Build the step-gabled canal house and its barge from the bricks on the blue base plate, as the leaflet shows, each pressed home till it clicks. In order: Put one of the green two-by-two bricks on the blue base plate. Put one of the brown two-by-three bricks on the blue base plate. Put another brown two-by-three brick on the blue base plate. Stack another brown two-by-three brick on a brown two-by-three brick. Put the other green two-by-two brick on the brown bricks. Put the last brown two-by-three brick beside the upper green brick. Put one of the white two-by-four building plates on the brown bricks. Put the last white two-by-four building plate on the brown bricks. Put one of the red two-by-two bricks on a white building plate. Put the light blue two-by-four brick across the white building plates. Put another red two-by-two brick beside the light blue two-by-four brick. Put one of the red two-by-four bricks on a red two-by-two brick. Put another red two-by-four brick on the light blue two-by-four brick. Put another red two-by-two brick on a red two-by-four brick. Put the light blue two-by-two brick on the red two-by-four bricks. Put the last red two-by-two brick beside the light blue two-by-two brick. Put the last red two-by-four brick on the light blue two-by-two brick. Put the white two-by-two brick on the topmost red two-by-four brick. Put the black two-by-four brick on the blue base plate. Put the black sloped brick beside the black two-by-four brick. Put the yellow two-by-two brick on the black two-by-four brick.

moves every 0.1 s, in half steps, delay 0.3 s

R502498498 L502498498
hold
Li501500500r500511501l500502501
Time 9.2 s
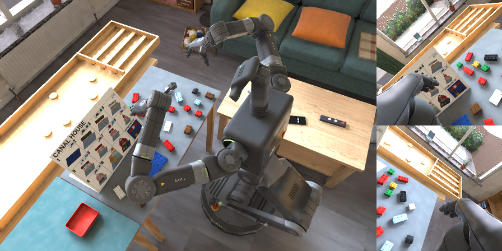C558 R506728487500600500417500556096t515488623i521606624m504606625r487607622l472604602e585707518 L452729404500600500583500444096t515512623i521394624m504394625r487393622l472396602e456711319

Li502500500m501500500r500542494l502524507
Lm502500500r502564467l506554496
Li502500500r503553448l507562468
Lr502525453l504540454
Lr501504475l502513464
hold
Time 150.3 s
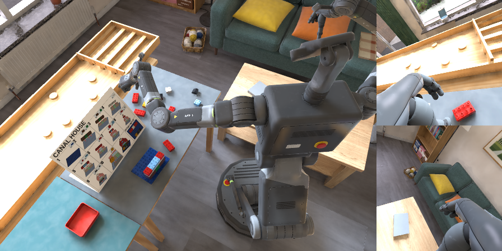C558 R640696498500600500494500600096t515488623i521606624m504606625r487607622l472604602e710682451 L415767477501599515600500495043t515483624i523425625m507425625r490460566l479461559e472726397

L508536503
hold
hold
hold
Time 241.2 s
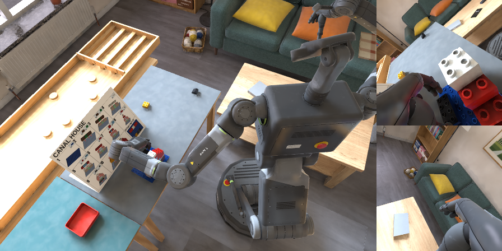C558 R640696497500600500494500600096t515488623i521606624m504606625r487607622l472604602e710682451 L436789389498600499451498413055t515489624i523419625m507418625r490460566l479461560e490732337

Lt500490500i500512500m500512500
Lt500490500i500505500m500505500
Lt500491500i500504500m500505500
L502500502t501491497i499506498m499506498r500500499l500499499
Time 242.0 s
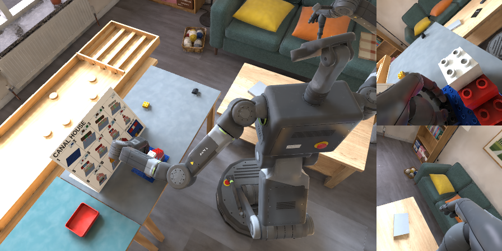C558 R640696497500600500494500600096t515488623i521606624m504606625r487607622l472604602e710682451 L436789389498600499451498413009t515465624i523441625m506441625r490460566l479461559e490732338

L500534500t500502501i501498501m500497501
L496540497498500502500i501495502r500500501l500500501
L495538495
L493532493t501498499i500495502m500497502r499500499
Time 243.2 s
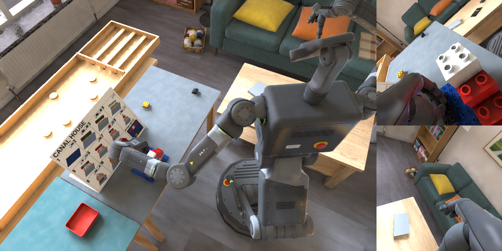C558 R639696497500600500494500600096t515488623i521606624m504606625r487607622l472604602e710682451 L436790389498600499451498413000t516458622i523444625m506445624r490460563l479460556e490733338

L500488502t500509501i500491500m500491500l500500501
L503480505t500514500i500486500m500486500
L513482520t500516500i500484500m500484500
L526490542e503500496
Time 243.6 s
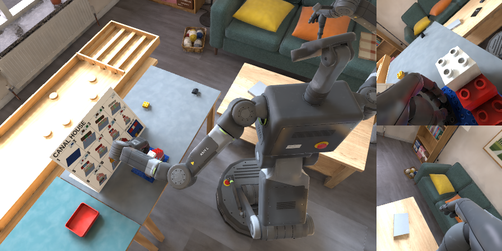C558 R640696497500600500494500600096t515488623i521606624m504606625r487607622l472604602e710682451 L436790389498600499451498413009t515465624i524441625m506441625r490460566l479461560e490733338

L541496567498498502500
L552498584496498501500
L562498600496498501500
L567498609498498502500
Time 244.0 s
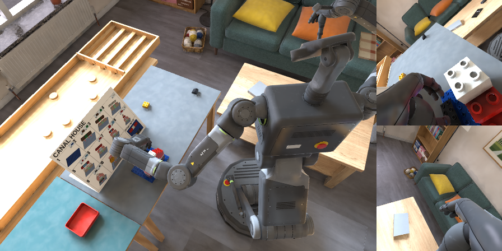C558 R640696497500600500494500600096t515488623i521606624m504606625r487607622l472604602e710682451 L438787393498600499451498413042t514481625i524425625m506425625r490460566l478461560e490732337

L567498609498496502500
L567498609496496501500
L567498607496498501500
L569498609498498502500
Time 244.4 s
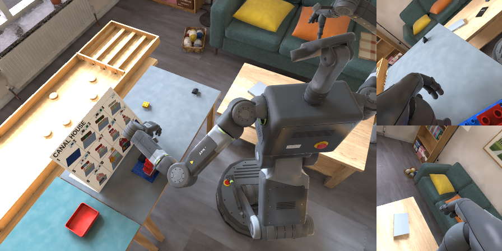C558 R640696497500600500494500600096t515488623i521606624m504606625r487607622l472604602e710682451 L450787412497600496452494412046t514484625i524423625m506423625r490460566l478461560e490735340

L569496609498496502500
L567496609496496501500
L567498609496496501500
L567498607498496502500
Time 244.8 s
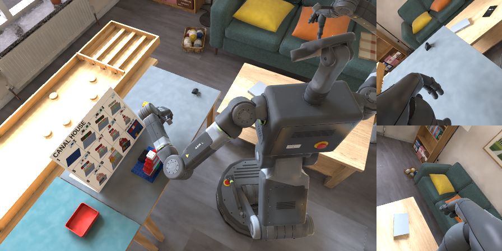C558 R640696497500600500494500600096t515488623i521606624m504606625r487607622l472604602e710682451 L464787434496600492454491412046t514484625i524423625m506423625r490460566l478461560e485737349

L567498609498496502500
L567498609498498502500
L567498609498498502500
L567498607498498502500
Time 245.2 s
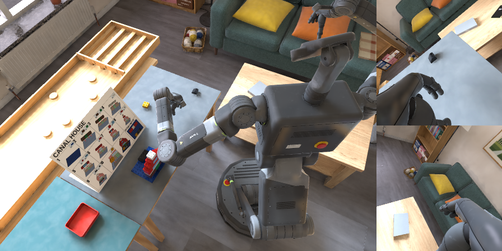C558 R640696498500600500494500600096t515488623i521606624m504606625r487607622l472604602e710682451 L478787456495599489457487411046t514484625i524423625m506423625r490460566l478461560e478736365

L564500602498496502500
L559502593498498502500
L548504574
L535508552500500502500
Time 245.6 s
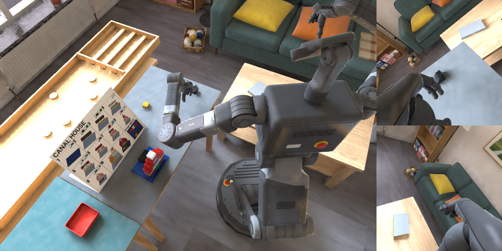C558 R640696498500600500494500600096t515488623i521606624m504606625r487607622l472604602e710682451 L491787478494599486458484411046t514484625i524423625m506423625r490460566l478461560e478740387

L518506527
hold
hold
hold
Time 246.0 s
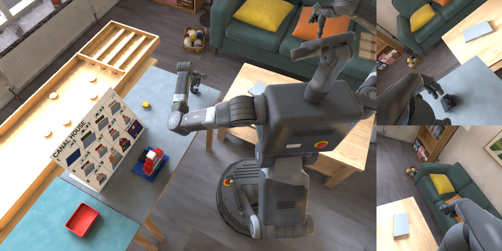C558 R640696498500600500494500600096t515488623i521606624m504606625r487607622l472604602e710682451 L501789494493598484459482410046t514484625i524423625m506423625r490460566l478461560e486745405

hold
hold
L501498496
hold
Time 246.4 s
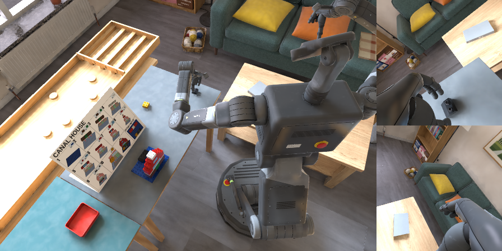C558 R640696498500600500494500600096t515488623i521606624m504606625r487607622l472604602e710682451 L502789495492598484459482410046t514484625i524423625m506423625r490460566l478461560e487745406

L501498496
hold
hold
hold
L502508500500498500500
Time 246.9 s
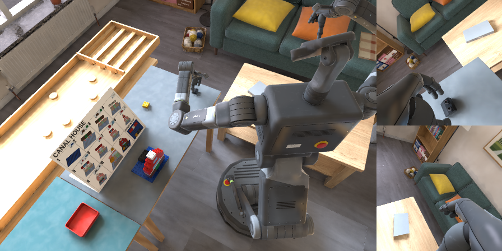C558 R640696498500600500494500600096t515488623i521606624m504606625r487607622l472604602e710682451 L502789495492598484459482410046t514484625i524423625m506423625r490460566l478461560e487745405

L504520503
L504528503
L502528500
L502522498
L500516498
